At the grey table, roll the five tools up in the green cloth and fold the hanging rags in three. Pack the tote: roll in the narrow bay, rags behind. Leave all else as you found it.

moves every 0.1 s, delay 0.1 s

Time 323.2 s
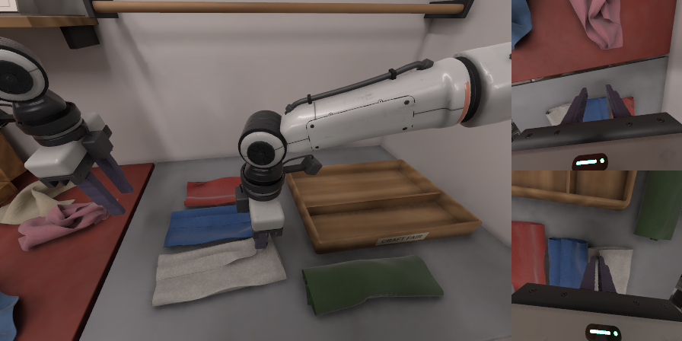C537 R499598319499600508513508401000e568505296 L424576330504598517487484598045e371526265

R493501499500500500507 L485497501501500500500
R491500498 L489497501501500500500
R489500497 L492498500
R488500497 L495499500
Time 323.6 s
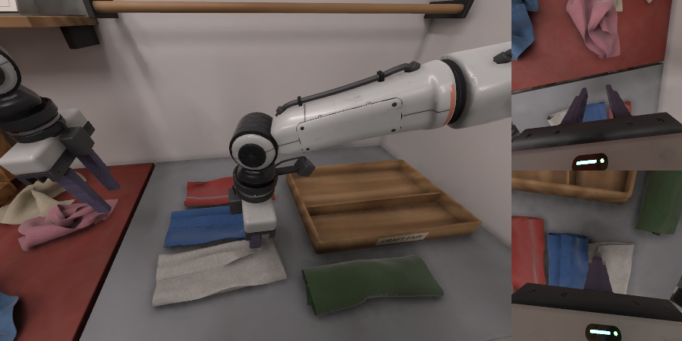C537 R496598318499600508513508401000e566506297 L419574330505598518487483598045e369527262

R487500496
R487500496
R487500496
R488500496e488499500
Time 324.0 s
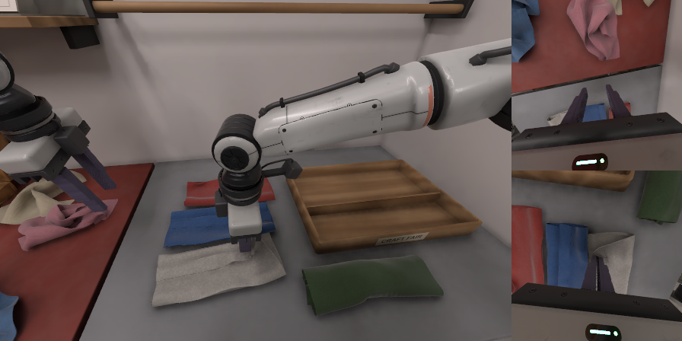C537 R491598317499600508513508401004e561506297 L418574330504598518487483598045e369527262

R488500496e488498499
R488500496e488498499
R489500496
R493500498
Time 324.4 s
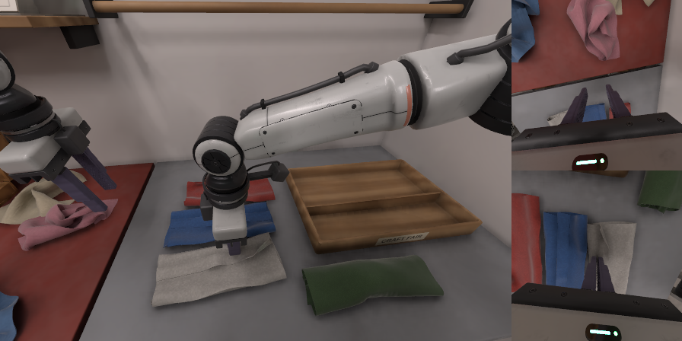C537 R485598315499600508513508401004e555506297 L418574330504598518487483598045e369527262

hold
hold
hold
R495500499
